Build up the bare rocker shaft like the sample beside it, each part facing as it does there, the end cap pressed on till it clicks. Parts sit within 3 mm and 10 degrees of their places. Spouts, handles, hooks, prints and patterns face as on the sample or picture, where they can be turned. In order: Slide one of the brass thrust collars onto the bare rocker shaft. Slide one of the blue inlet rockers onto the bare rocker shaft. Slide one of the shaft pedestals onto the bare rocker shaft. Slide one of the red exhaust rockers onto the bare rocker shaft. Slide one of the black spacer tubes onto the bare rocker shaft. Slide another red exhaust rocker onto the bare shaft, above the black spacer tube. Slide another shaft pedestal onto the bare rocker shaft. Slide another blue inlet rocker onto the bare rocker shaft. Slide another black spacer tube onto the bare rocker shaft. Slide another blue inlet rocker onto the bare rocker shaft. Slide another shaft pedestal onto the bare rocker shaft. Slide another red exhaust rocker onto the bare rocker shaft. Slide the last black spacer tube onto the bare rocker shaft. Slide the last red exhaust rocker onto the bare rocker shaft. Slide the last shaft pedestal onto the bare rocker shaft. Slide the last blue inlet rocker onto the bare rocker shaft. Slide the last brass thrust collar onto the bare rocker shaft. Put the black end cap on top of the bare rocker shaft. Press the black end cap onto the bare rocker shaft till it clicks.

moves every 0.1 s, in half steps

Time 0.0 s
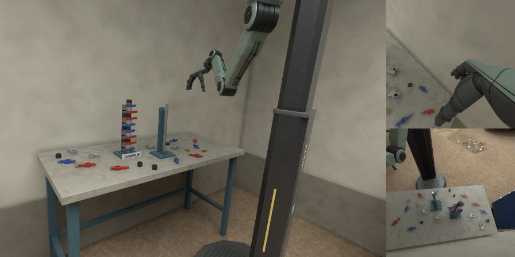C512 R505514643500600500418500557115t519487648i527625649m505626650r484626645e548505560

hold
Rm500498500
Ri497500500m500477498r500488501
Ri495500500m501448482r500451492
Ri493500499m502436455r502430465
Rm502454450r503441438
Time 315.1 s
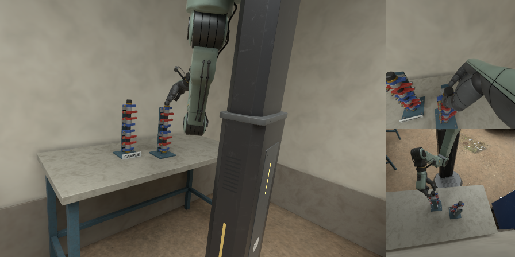C512 R465535571451586490479500598019t521529649i520581650m508554575r486551567e505549487

Rt499498500m500499505r500499504
R500498500i500502500m500498508r501497507
R500490500m500499510r501497508
R500478500t499502500i500499500m499500510r501499509
R500472500500500496500t499505500i500496500r500500506
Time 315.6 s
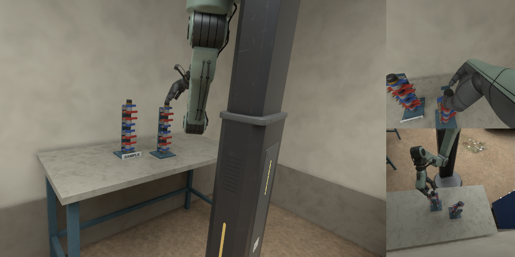C512 R465532571451587490479500598021t520528649i520584650m508552587r487548578e505548489

R498474500501500492500t499505500m500500504
R496484500503500488500t500505500i501496500
R496494498503500484500t500504500i500496500m500500501
R496498498503498484500t500504500i500496500
R498498498505498484500t500504500i500496500
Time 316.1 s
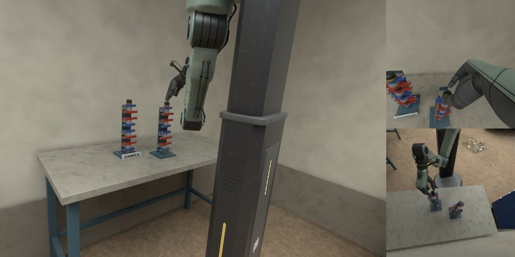C512 R465529571463593492478500598010t520535649i521577650m508552590r487548580e502545493

R498498498505500484500t500504500i501496500
R498500498503500484500t500504500i501496500
R496500500503500488500t500504500i501496500
R498502500501500492500t500504500i500496500
R500504500502500494500t500504500i500496500
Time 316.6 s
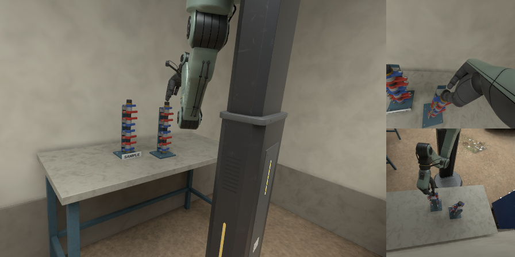C512 R465529571473596494478500598002t520541649i522572650m508552590r487548580e498544494

R500504500t500504500i500496500
R500504498500500500500t499504500i500496500
R500506500t499504500i500495500
R500512500t500504500i501495500
R500516500t500501500i500495500
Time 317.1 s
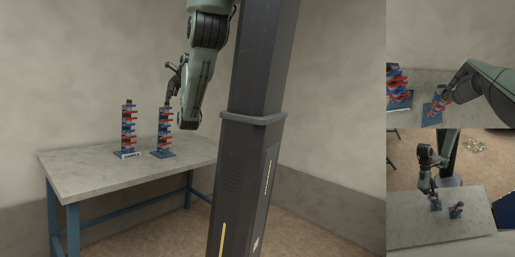C512 R465531571474597495478499598000t519545649i522566651m508552590r487548580e498544493

R500524500t501505498i501496498m500500499r500500499
R498534500t501507497i501494497m500500497r500500497
R496540502m500500496r500500496
R496548502m500500496
R496552502m500500497r500501497
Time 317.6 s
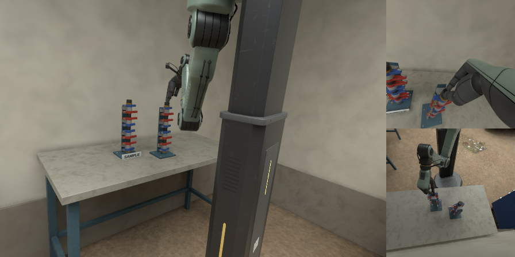C512 R465531571474596497478497598000t520544648i522567650m508553585r487549576e499545492

R494556502
hold
hold
R494546504m500500499
R494534502
R494522502
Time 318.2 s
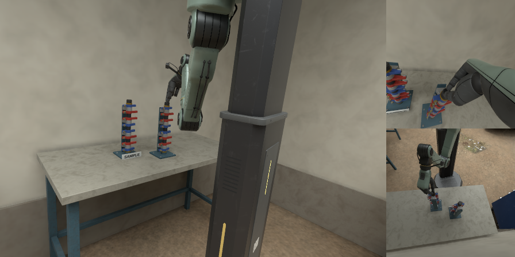C512 R465531571474597496478498598000t520544648i522567650m508553583r487550574e498545492

R496510502
R496502502
R498494500m500500501
R498490500t500502499i500500499m500500502r500499502
R498492500t500489501i498514501m500500504r500499504
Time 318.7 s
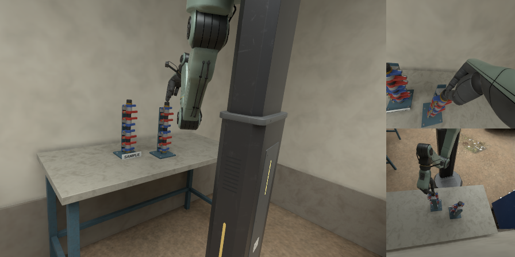C512 R465530571475597495478500598000t520547648i522563649m508553584r487549575e498544494

R500494500t499481501i497521501m500500503r500499505
R500496500t500483501i498518501m500500503
Rm500500502
Rm500500502
hold
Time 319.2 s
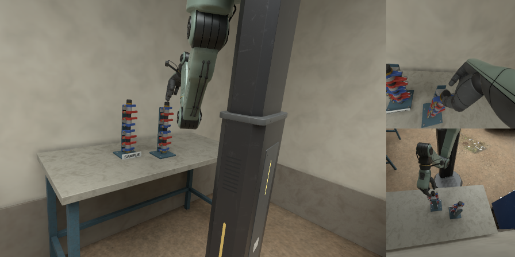C512 R465529571475597495478500598022t520528649i520585650m508553589r487548579e498544494

Rt500499500
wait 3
R500502500
R500506500
R500512500
R500520498
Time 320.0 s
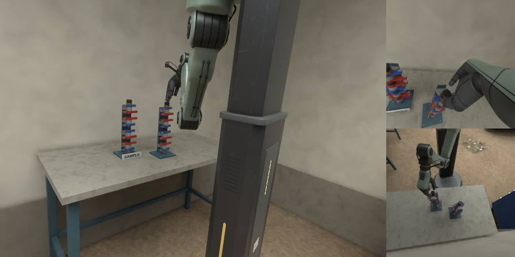C512 R465531571474597495478500598022t519527649i520585650m508553589r487548579e498544494

R498524498
R498520498
R500514500
hold
R500502500
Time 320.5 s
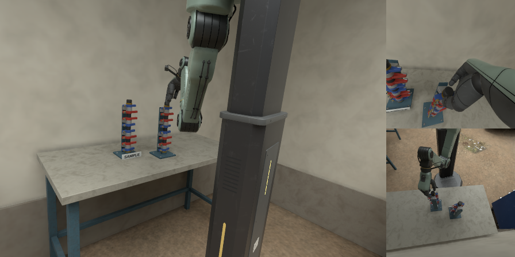C512 R464535571475597495478500598022t519527649i520585650m508553589r487548579e498546490

Rt500503500i500497500
Rt500506500i500494500
hold
Rt500505500i501494500
Rt500499500i501494500
Ri501494500
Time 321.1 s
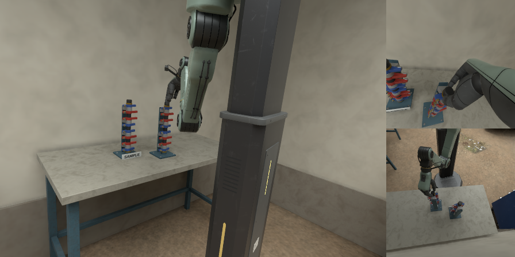C512 R464535571475597495478500598015t519531649i521578651m508553589r487548579e498546490

Rt500505499i500496499
Rt501514497i501491497m500500497r500500498
Rt502521495i502485495m500500496r500500496
Rt502522494i503482494
Rm500500496r500500496
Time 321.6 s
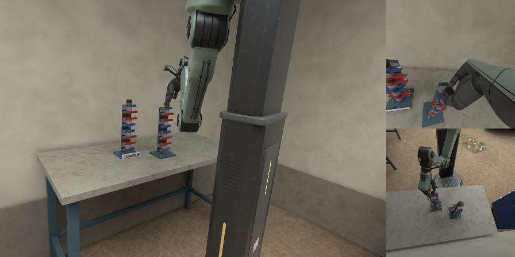C512 R464535571475597495478500598012t520533649i521576650m508553586r487548577e498546490

Rt502521494m500500496r500500497
Rm500500496r500500497
Rm500500496r500501497
hold
Rm500500496r500501497
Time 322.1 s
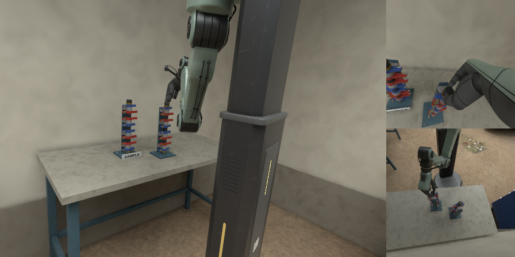C512 R464535571475597495478500598012t520533649i521576650m508553580r487549571e498546490

R500498500
R500496500m500501497r500501497
hold
hold
Rt501511498i501491498
Rt501500500i500499500m500499501r500500501
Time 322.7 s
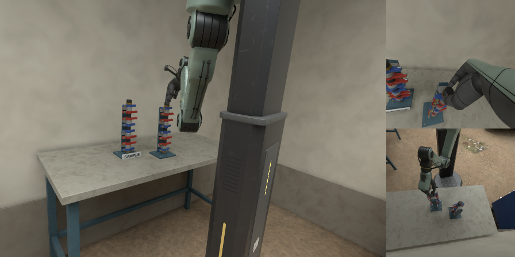C512 R464535571475597495478500598013t519532649i521576650m508554576r487550568e498546490

Rt500499500i500501500
hold
Rt500500499i500501500
Rt500500499
Rt500496500i499505500r500499501
Rt500494500i499507499m500501504r500498505
Rt500496500m500499508r500499507
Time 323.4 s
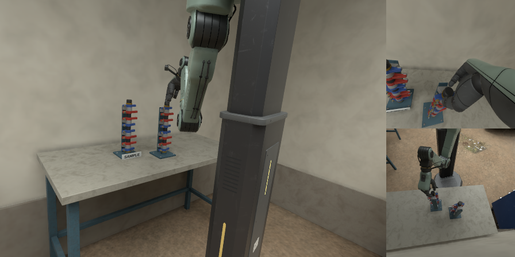C512 R464535571474597495478500598023t519526649i520583650m508553579r487549572e498546491

Rt500499500m500499509r500499507
R502492500t500502500m500500507r500500506
R508478497500504502500m500500504
R517474491498508504500t500496500i499504500m500500503
R533484482497514508500t500492500i499508500r500500501
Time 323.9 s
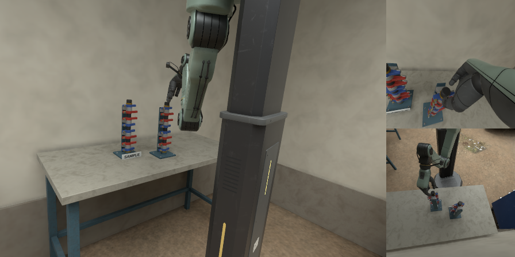C512 R466531570473596495481500598023t519526649i520586650m508552588r487549579e499545492

R540496477499518510500t500490500i499509500
R540504477499520512500
R535506480499522514500i500503500
R531508484499524514500
R527508486499526516500
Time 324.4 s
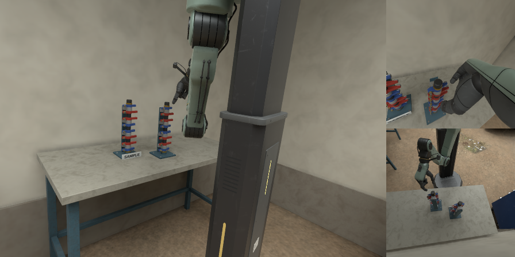C512 R476531564461592501502499600038t519517649i519595650m508552589r487548579e505551484

R523506488499526516500
R519506487501526516500
R519506489503526516500
R517506489503526514500
R515506489503526514500
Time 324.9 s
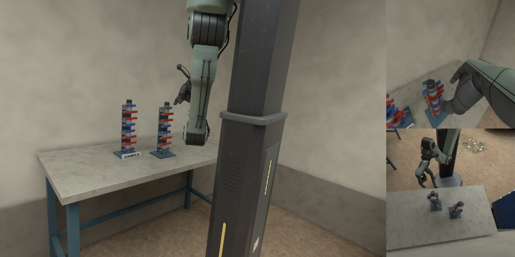C512 R482533561448584516530500596038t519517649i519595650m508552589r487548579e507556473

R513504489505526516500
R513504489505526514500
R511506489505522512500
R509506491505520510500
R508504493505516508500
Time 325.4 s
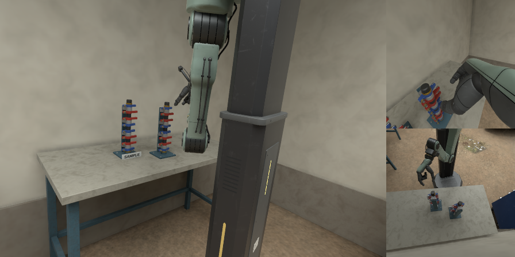C512 R484534559444577531548500587038t519517649i519595650m508552589r487548579e506560461

R506500496504510506500
R504502498502506504500
hold
R500500500500502500500
hold
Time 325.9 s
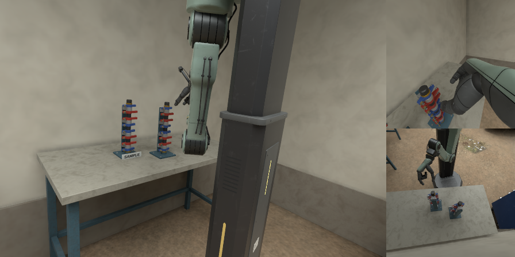C512 R485534559443574536553500584038t519517649i519595650m508552589r487548579e506561457

hold
hold
hold
hold
hold
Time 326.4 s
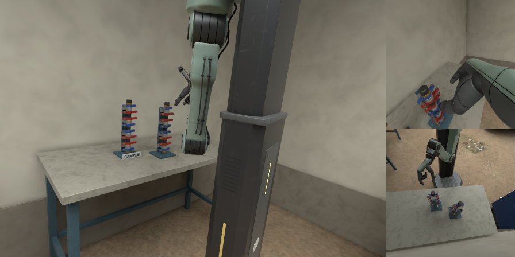C512 R485534559444574536554500584038t519517649i519595650m508552589r487548579e506561457

hold
hold
hold
hold
hold
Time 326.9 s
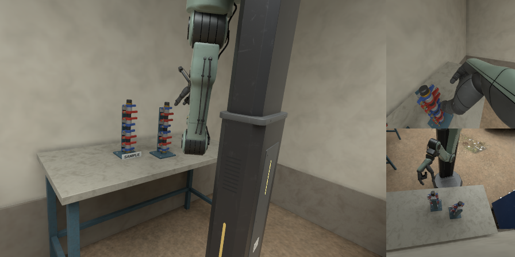C512 R485534559444574536554500584038t519517649i519595650m508552589r487548579e506561457

done
